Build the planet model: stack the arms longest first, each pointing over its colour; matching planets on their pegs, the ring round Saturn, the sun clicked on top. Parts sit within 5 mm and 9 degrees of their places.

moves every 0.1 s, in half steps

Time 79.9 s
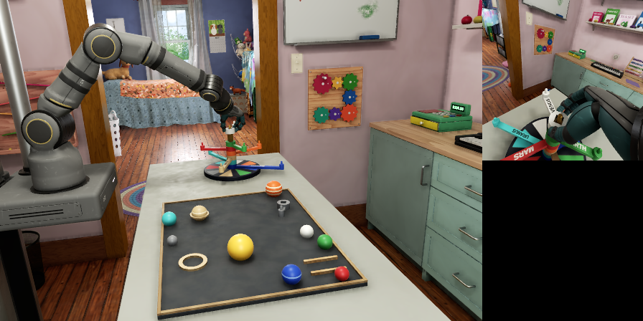C517 R489565561475585546588500548027t512519604i517558605m503559605e416493493

R502550500
R502546500
R502536500
R502524498
hold
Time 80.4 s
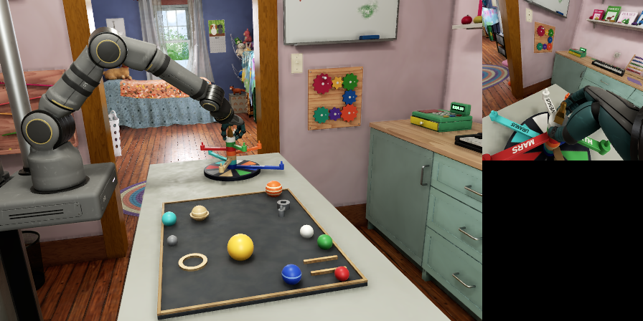C517 R489571561475585546588500548027t512519604i517558605m503559605e419496492

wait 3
Rt500511498i500493499m500496499
R502504500t499500500i500499500m500499500
Rt500499500i500501500m500501500
R502502500t500499500i500501500m500501500
Rt500499500i500502500m500502500
Rt500498500i500503500m500503500
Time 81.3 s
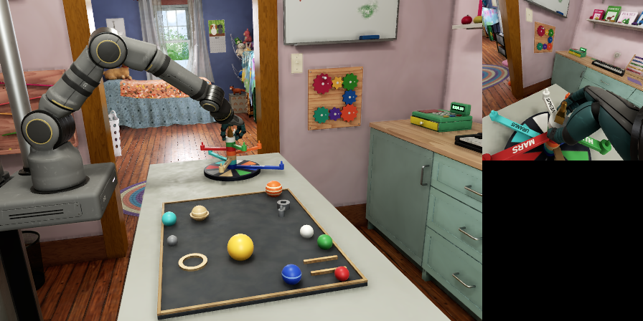C517 R488572561475585546588500548032t512516605i517561605m503561605e419496492

R507496489t501492500i500508500m500508500
R514490477t501494500i500506500m500506500
R525476458i500504500
R535470439i500502500
R545474414500504500500
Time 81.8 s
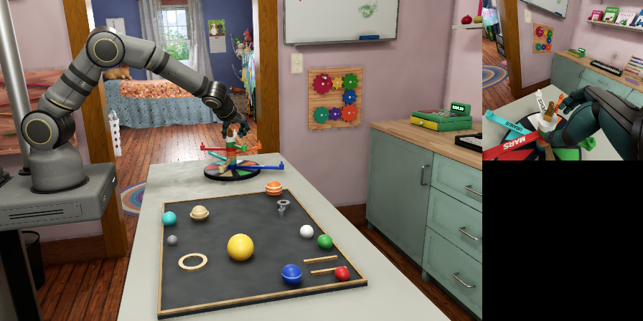C517 R492568555475585546588500548045t513510605i517568605m503568606e418495491

R553488391498508498500e499498466
R560508371496518498500e501500460
R562524354494528499500e500502456
R564536346494538499500
R565544342492544499500
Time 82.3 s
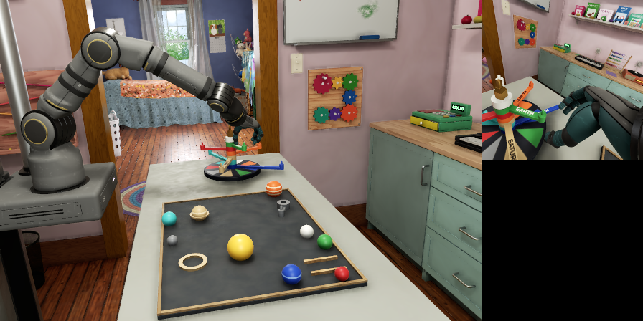C517 R502570531483587547594500534045t513510605i517568605m503568606e419496484

R565548340492546497500
R565548340492546499500m501500500
R565548340492546499500e511518467
R565548340492546499500e515524469
R565550342490546499500e519530468
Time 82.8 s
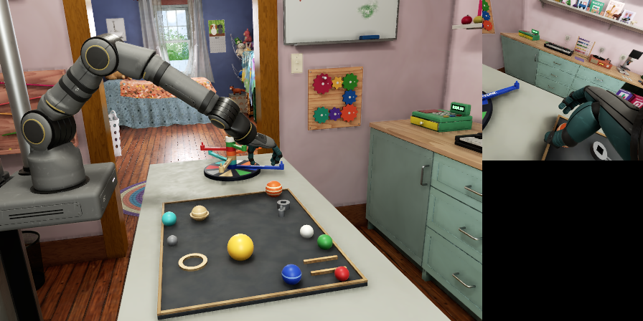C517 R514578501497589546600500506045t513510605i517568605m504568606e422500477

R564552346492542499500
R557554361494532500500
R548554382496522500500
R535552417
R524544448
